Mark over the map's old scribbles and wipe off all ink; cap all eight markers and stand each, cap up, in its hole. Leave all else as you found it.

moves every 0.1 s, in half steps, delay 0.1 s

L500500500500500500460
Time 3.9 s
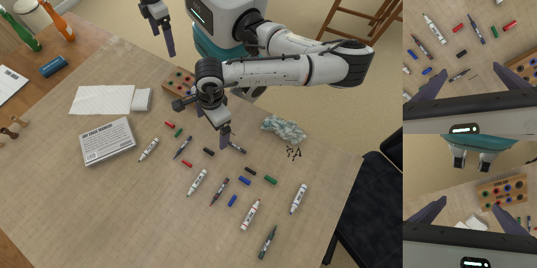C564 R455642416500600500551500414128e413593476 L498656329500600500449500586128e572593334

L495498507504502507460
L489494520510502518460
L485494526514504522460
L486494523511504519460
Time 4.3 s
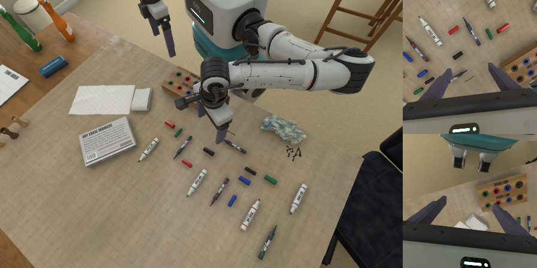C564 R455642416500600500551500414128e413593476 L496656332491599505451491587090e575597334

L486494520510502518477
L487494522510502518500e513564491
L487496522510504518500e517540501
L486494520509504516500e523500514
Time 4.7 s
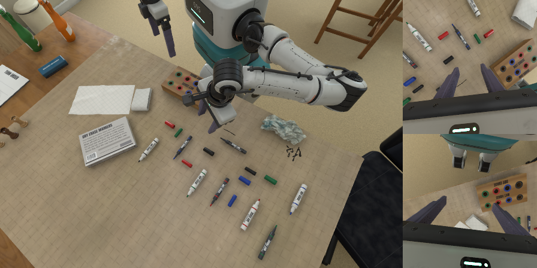C564 R455642416500600500551500414128e413593476 L493654336477596514455477586059e579612331

L489492520509504516500e528480523
L485492526513504521500
L476486542520506538500
L465478557527508553500
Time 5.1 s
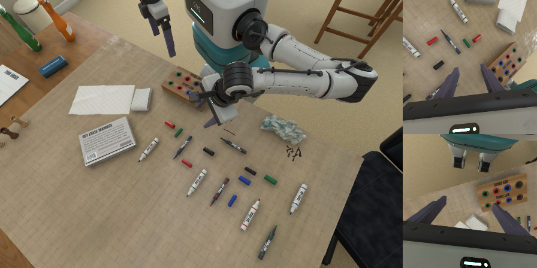C564 R455642416500600500551500414128e413593476 L489653342463590523463463585059e585610336

L456474565526508557500
L446478566520508551500
L438492559508510530500
L433510548490510504500
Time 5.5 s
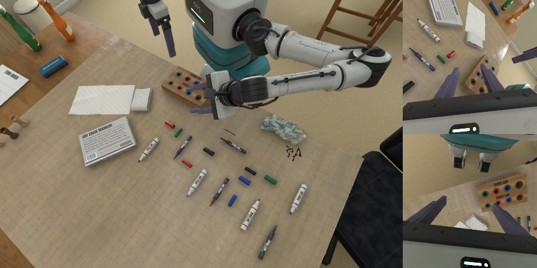C564 R455642416500600500551500414128e413593476 L479648356435565539487439578059e596609346

L431522539480510489500
L437522531480510483500
L443518520483508483500e353610416
L446516515481506484500e348580444
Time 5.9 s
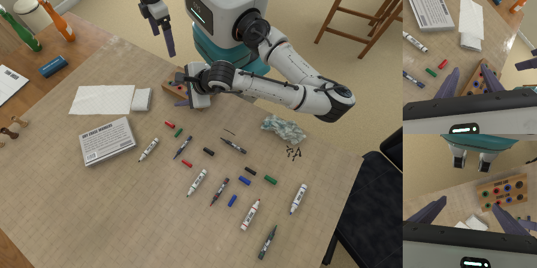C564 R455642416500600500551500414128e413593476 L465652364444575536490451587059e577621329

L445518522479506481500e345544462
L433524529475510474500e326506476
L419530535471514467500e310470495
L411532538469518464500e309436520
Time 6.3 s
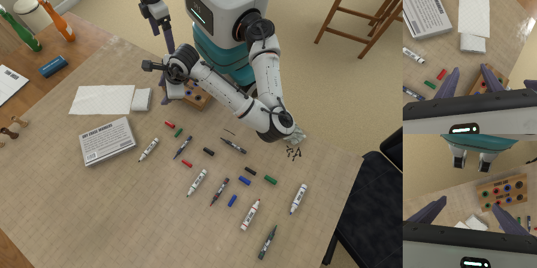C564 R455642416500600500551500414128e413593476 L451657369461589525489469594059e541633320

L406534539469520461500e321418550
L412534536470518462500e333434573
L421536531474516467500e356468585
L443534526483512478500e401490570
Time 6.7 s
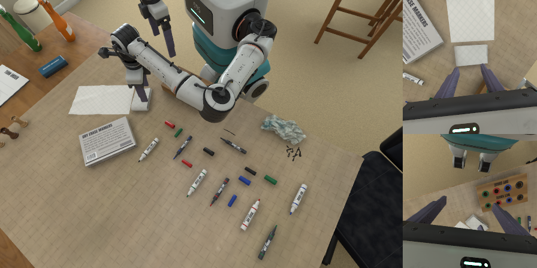C564 R455642416500600500551500414128e413593475 L432664377491599506497494600059e501618330

L471530515492508488500e453500538
L491520505
hold
L498502501
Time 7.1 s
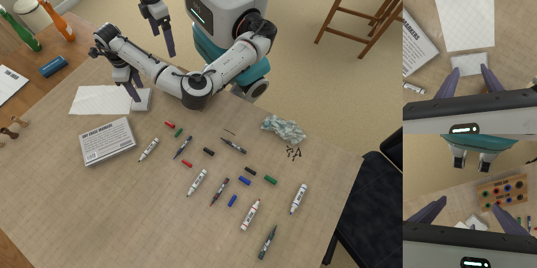C564 R455642416500600500551500414128e413593476 L426670380500600500501500600059e488617340

L498502501
L500502500500500500500
L500500500
L500504500
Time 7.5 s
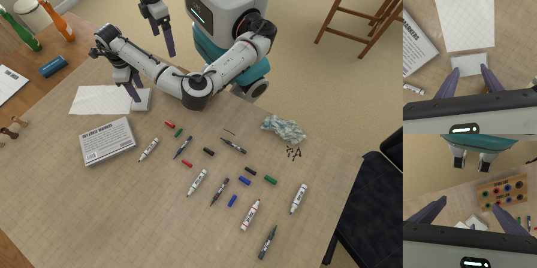C564 R455642416500600500551500414128e413593476 L426670380500600500501500600059e488617340

L498518501500502500500
L499532498500504500500
L499538498500506500500
L499536498
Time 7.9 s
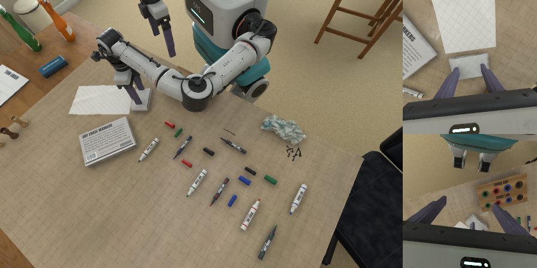C564 R455642416500600500551500414128e413593476 L426675380500600500503500600059e488619340

L498526501500502500500
L500516500
L500508500
hold
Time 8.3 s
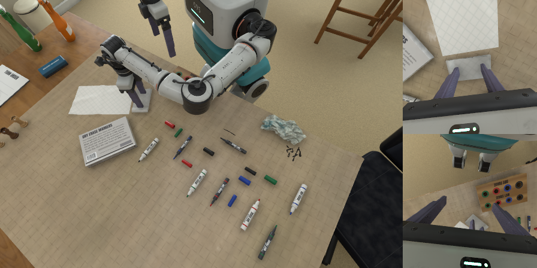C564 R455642416500600500551500414128e413593476 L425680380500600500505500600059e488622339

hold
L500502500500500500490
L500504500500500500490
L500504500500500500490
L500504500500500500490
L500502500500500500490
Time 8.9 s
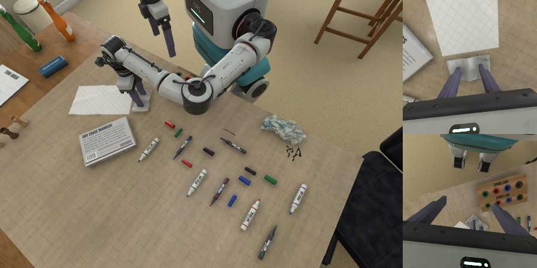C564 R455642416500600500551500414128e413593476 L425680380500600500505500600050e488623339

L500502500500500500490
L502504499500500500490
L502504499500500500490
L500502500500500500490
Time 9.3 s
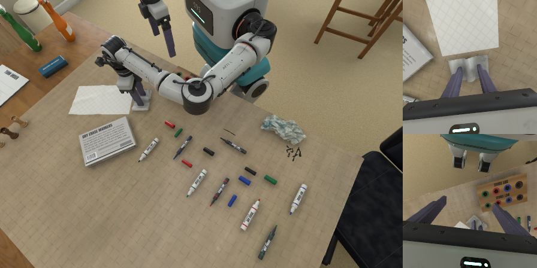C564 R455642416500600500551500414128e413593476 L425680380500600500505500600040e488623339

hold
L500502500500500500490
L500504500500500500490
L500504500500500500490
hold
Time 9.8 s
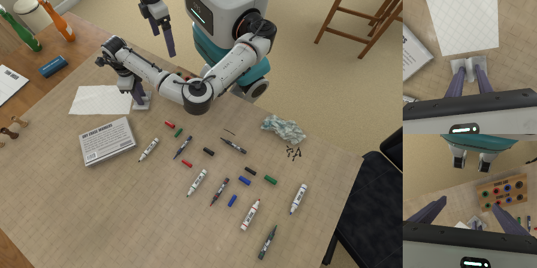C564 R455642416500600500551500414128e413593476 L425680380500600500505500600031e488623339

hold
L500502500500500500490
L500502500500500500490
L500504500502500499490
hold
L500502500500500500493
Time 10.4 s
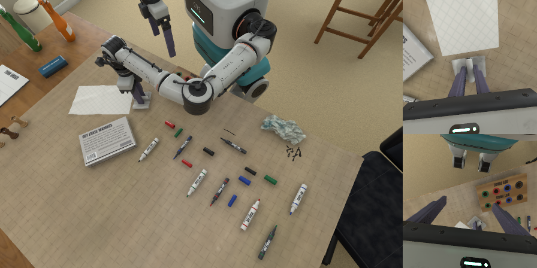C564 R455642416500600500551500414128e413593476 L425680380500600500505500600014e488623339

L500504500500500500494
hold
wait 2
R500496500 L501500502
R500486500e500484500 L501488502e500482500
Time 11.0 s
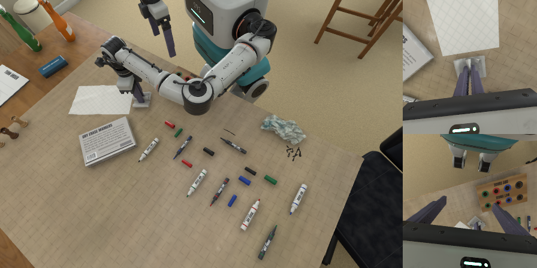C564 R455642416500600500551500414128e413593476 L425680379500600500505500600007e488623339

R500470500e500468500 L500472500e500464500
R500456500e500458500 L500456500e498456501
R500448500e502454499 L500448500e498454501
R500450500e502454499 L498450501e498454501
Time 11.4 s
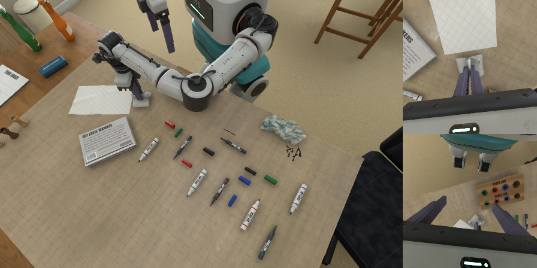C564 R455636416500600500551500414128e413587476 L426674379500600500505500600007e488616339

R500456500e500456500 L500456500e498456501
R500458500e500456500 L500456500e498458501
R500458500e500456500 L500456500e500456500
R500458500e500458500 L500458500e500456500
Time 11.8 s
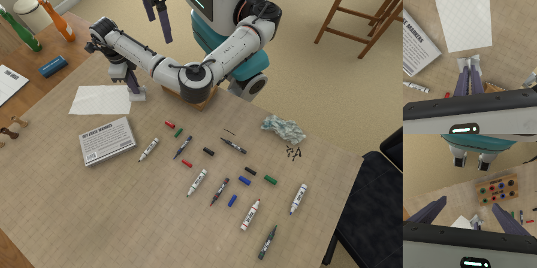C564 R455625416500600500551500414128e413577475 L425663379500600500505500600007e488606339

R500464500e498462501 L500466500e500462500
R500478500e497470500 L500478500e500472500
hold
hold
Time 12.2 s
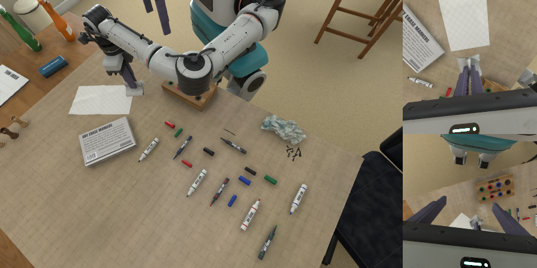C564 R455618416500600500551500414128e413569476 L425656380500600500505500600007e488598339

hold
L500498500
hold
B500500501
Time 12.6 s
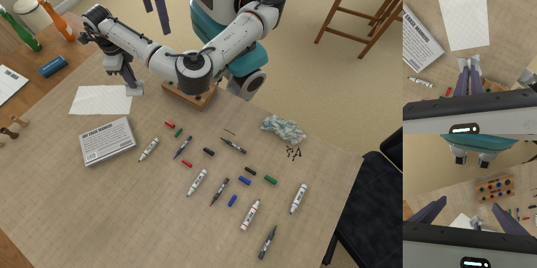C564 R455618416500600500551500414128e413568476 L425656380500600500505500600007e488598339

B500500506
B500500515
B500500524
B500500533
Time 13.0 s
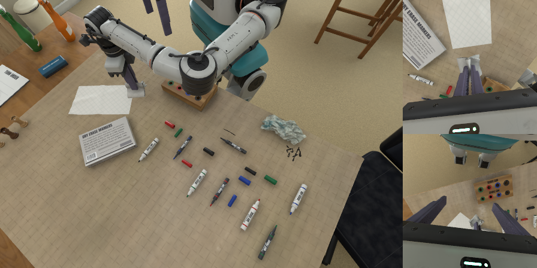C564 R456618414500600500553500415128e413568473 L428656377500600500502500600007e491598338

L502500499 B500500541
R502500499 B500500548
L502500499 B500500554
B500500561
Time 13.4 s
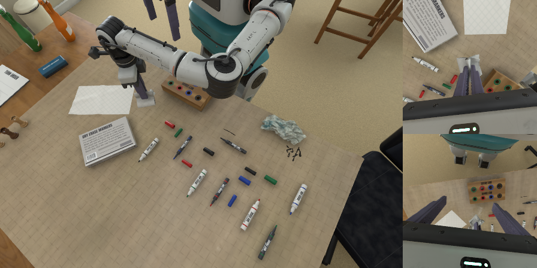C564 R462618406500600500564500423128e411568460 L439656365500600500489500599007e505598336

B500500567
B500500571
L502498499 B500500575
B500500578
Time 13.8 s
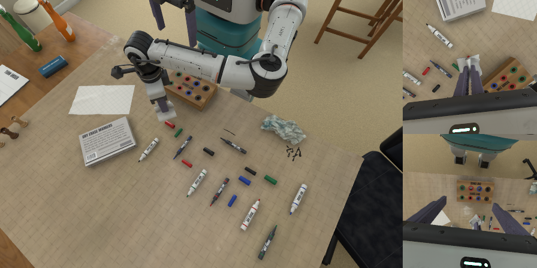C564 R474618395500600500579500438128e413568438 L460656350500600500468500595007e530598335

B500500580
B500500580
B500500580
B500500580
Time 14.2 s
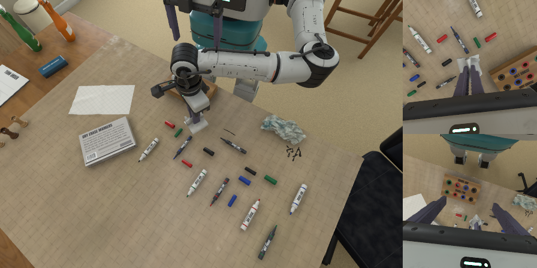C564 R490618385500600500591500459128e420568413 L488656338500600500446500584007e559598341

B500500578
B500500575
B500500571
B500500566
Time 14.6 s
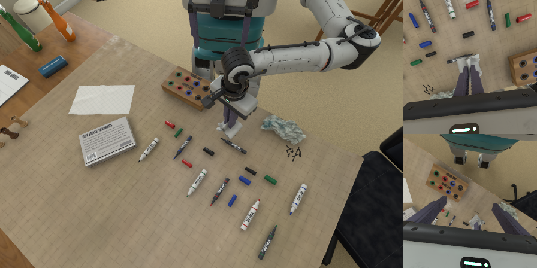C564 R508618380500600500598500482128e433568390 L516656334499600500428500569007e585598353

B500500561
B500500555
B500500547
L497500500 B500500540
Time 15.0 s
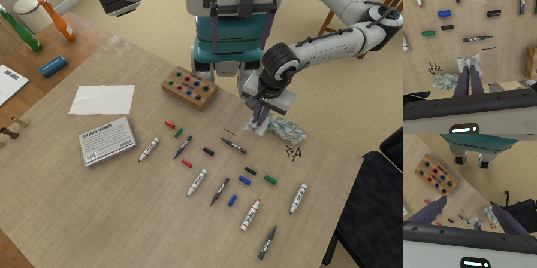C564 R521618379500600500600500500128e447568375 L538656335499600500416500555007e603598367

B500500532
B500500524
B500500515
R497500500 L497500500
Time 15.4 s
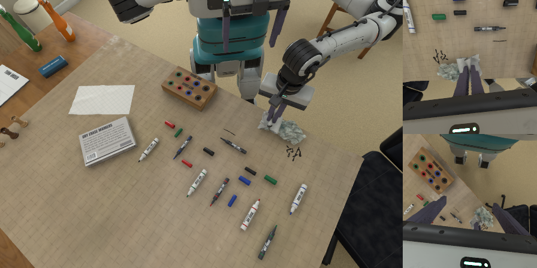C564 R528618380500600500600500509128e456568368 L548656337500600500412500547007e611598376

hold
hold
hold
hold
R491508484498504501460e485492505
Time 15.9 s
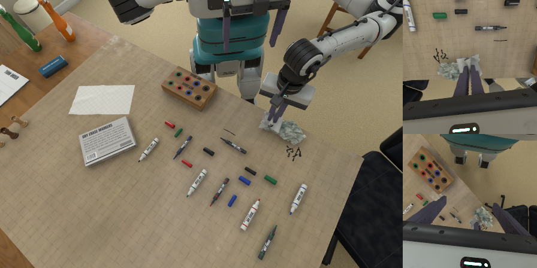C564 R528618380500600500600500509128e456568367 L548656337500600500412500547007e612598377

R481520463497508503460e474490507
R468534435494514502460e463504503
R455546412493520504460e456522495
R450554400493522504460e458530494
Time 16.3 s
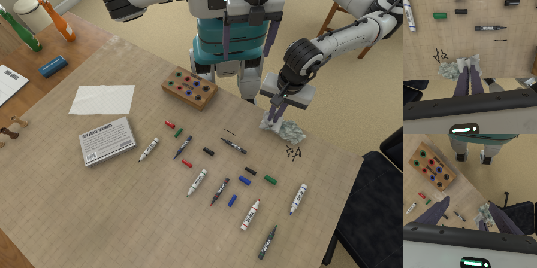C564 R524622372498600497600502503099e451568368 L549656337500600500412500547007e612598377

R448556397491522505460
R446556396488522505472
R448556394488522505500
R446556396488522505500
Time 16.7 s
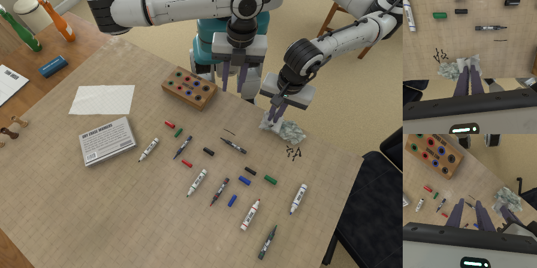C564 R513634349494600492599505486032e443575366 L549656337500600500412500547007e612598377

R446556396487524503500
R449552399489522502500
R452550402489520502500
R453552400486520502500
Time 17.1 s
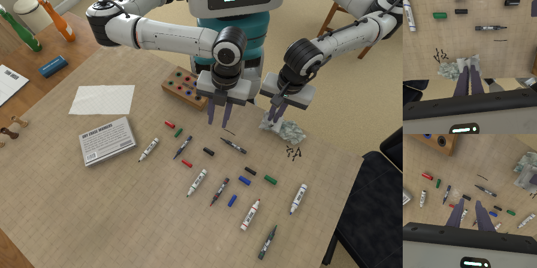C564 R501646327490599486595506469032e439582365 L549656337500600500412500547007e612598377

R451554397486522502500
R448556394487522501500
R449556396487522501500
R457554408487520501500
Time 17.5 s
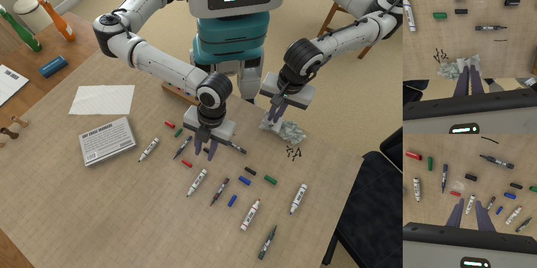C564 R490658305486597480588503453032e440590364 L549656337500600500412500547007e612598377

R466550424487516501500
R479540452
R490528477496504501500
hold
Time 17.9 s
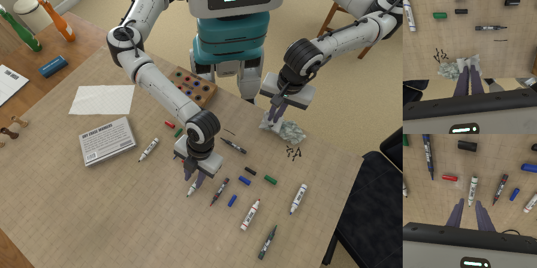C564 R481669289483595476582501443032e445597362 L549656337500600500412500547007e612598377

R503502497497500500500
hold
R500500500
hold
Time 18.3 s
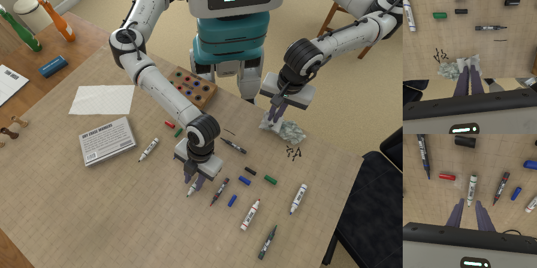C564 R481671288482595475582500443032e445597362 L549656337500600500412500547007e612598377

hold
R502520499
R503540500
R501544502
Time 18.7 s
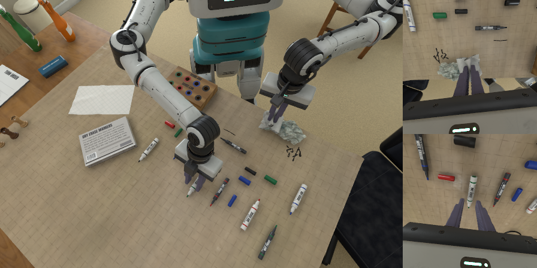C564 R481674288482595475582500443032e445598362 L549656337500600500412500547007e612598377

R500534500
R500518500
hold
hold
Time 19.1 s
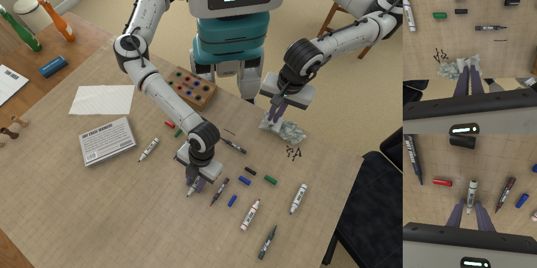C564 R481680288482595475582500442032e446602361 L549656337500600500412500547007e612598377

hold
R500502500500500500468
hold
hold
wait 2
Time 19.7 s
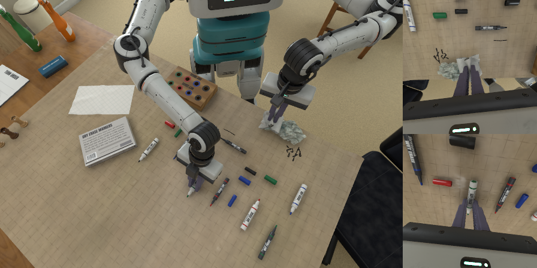C564 R481680288482595475582500442016e446602361 L549656337500600500412500547007e612598377

hold
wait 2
R500490500 L516490494502492506500
R501476502502500499500 L535476485505480512500
R517456504501504492500 L563456475508466522500
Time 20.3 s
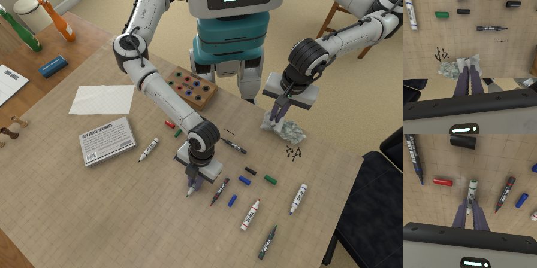C564 R481678288482595475582500442016e446602361 L551654336497600501410497543007e613598378

R539444511500510479500 L583440465512456529500
R572440522503518461500 L592434463516452531500
R601444531505526445500 L586438465518454527500
R618444535510530436500 L569452472516464521500
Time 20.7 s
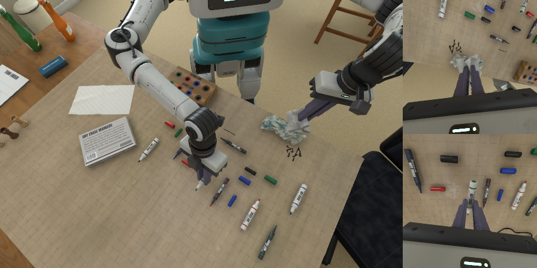C564 R493667291501597477574483434016e442598362 L569641329475596507404474510007e625597384

R626444539515532432500 L547468481512476514500
R630452541521530429500 L523484490505488506500
R629464542526528430500
R629488542532526430500
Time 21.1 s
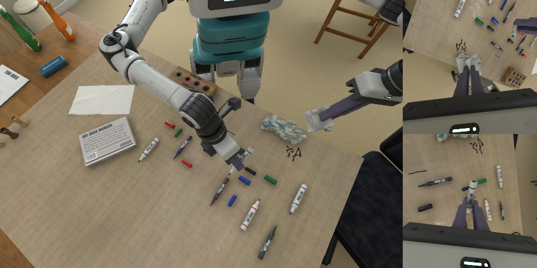C564 R521655300544588483541463417016e438601364 L577635325464593509407465493007e627596386

R629512542536524432500
R625528543539520435500
R616532539540516439500
R608534536541512443500
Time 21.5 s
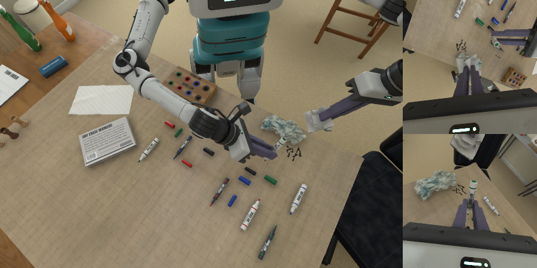C564 R548658309580560493510476403016e439617365 L577635325465593509406465493007e627596386

R597536532539510450500
R568536523528506465500
R536536514514502480500
R512532505
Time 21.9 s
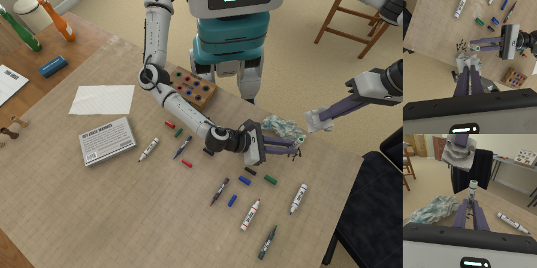C564 R566665315594533500501499400016e451637370 L577635325465593509406466493007e627596386

R501528502502502499500
R495518497
R492512494
R492506494
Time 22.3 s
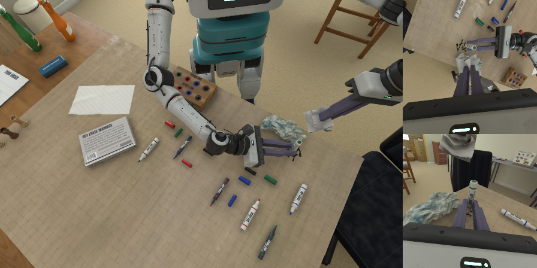C564 R566670314595530500500500400016e453641372 L577635325465593509406465493007e627596386

R493506495
hold
hold
hold
R499506490
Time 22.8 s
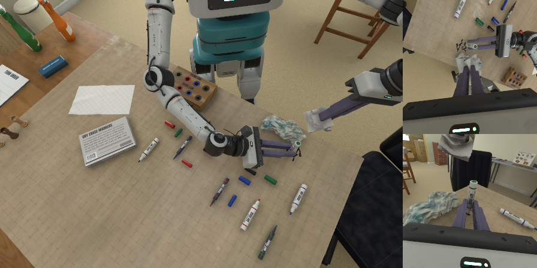C564 R565670314595530500500500400016e454641372 L577635325465593509406465493007e627596386

R502506487
R508506506
R511506528
R505506524
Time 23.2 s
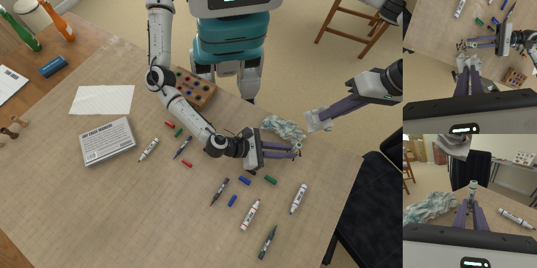C564 R566670313595530500500500400016e455641371 L577635325465593509406465493007e627596386

R495506510
R486506512501498502500
R486506520
R511506522
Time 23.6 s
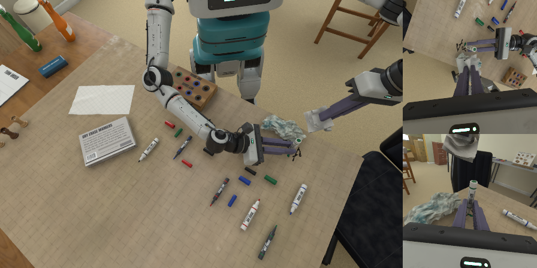C564 R566670317595530500500500400016e451642373 L577635325465593509406465493007e627596386

R536506517
R522506510
R490506506
R476506518
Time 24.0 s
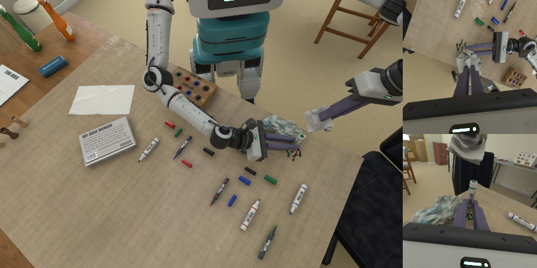C564 R569670320595530500500500400016e452643373 L577635325465593509406465493007e627596386

R481506530
R507506515
R529506491
R528506468
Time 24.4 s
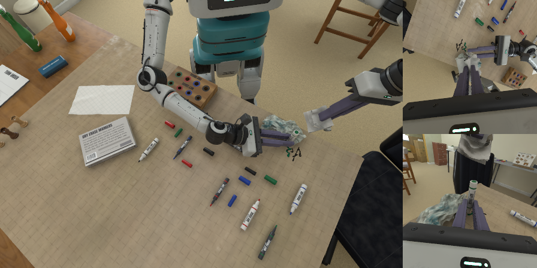C564 R567670323595530499500500400016e447644374 L577635326465593508406465493007e627596386

R513506457
R494506471
R482506492
R484506503
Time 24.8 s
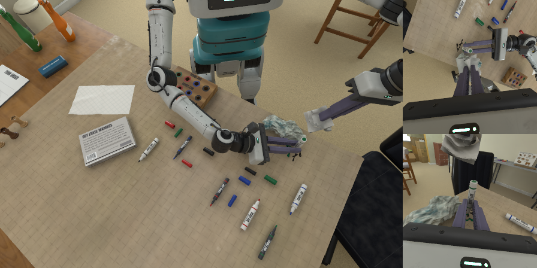C564 R570670317595530501501500400016e456642372 L577635325465593508406466493007e627596386

R500506506
R519506489
R529506469
R505506472
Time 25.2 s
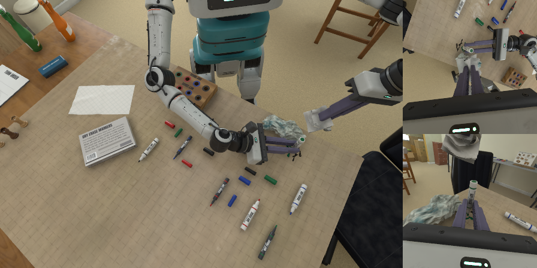C564 R570670316595530500500500400016e456642372 L577635326465593508406466493007e627596386

R475506480
R472506468
R491506463
R508506491
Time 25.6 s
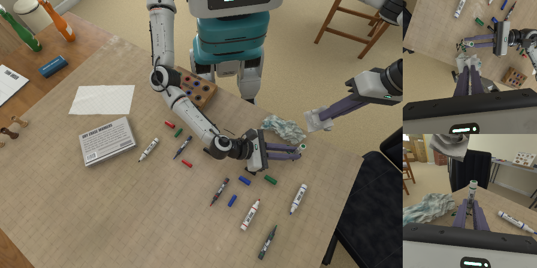C564 R568670310596529501501500400016e460640370 L577635326465593508406466493007e627596386

R514506525
R525506542
R533506535
R513506512
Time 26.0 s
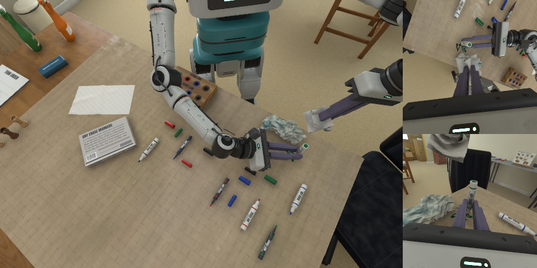C564 R571670312595531500500500400016e460640371 L577635325465593508406466493007e627596386

R487506498
R491506508
R511506528
R524506540e489502502
